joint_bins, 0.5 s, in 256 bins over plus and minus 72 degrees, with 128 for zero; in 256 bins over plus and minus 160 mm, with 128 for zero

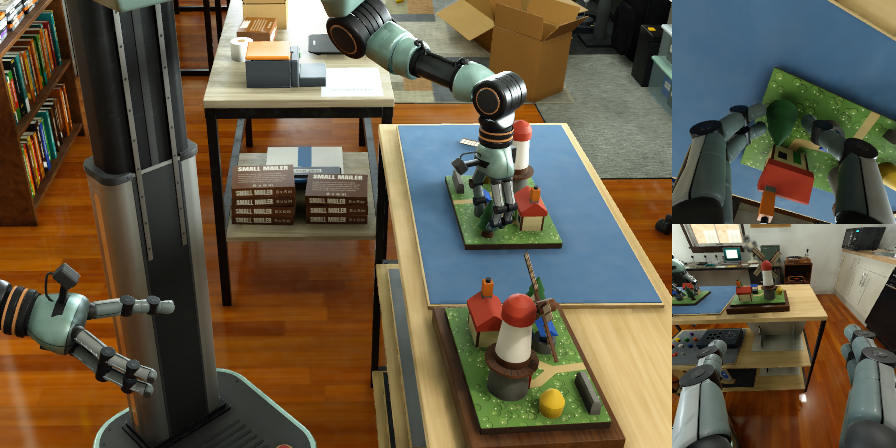R joints -17 40 82 129 -50 -18, 461 -328 190, 65 70 -29, 74 -67 3, 126, tips 0 -75 146, 12 74 147, -12 74 147. L joints 4 23 81 24 -83 -25, 443 388 66, 4 -2 -100, -93 36 -4, 38, tips 0 28 145, 12 -27 147, -12 -27 146. Torso joints 945. Base. Camera 1190 -701 862, -62 58 -53, 68 73 0

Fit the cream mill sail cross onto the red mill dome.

128 128 128 128 128 128 255 128 128 128 128 128 128 128 128 128 128 145 142 145 115 132 76 128 128 128 128 128 128 128 128 128 128 128 128 128
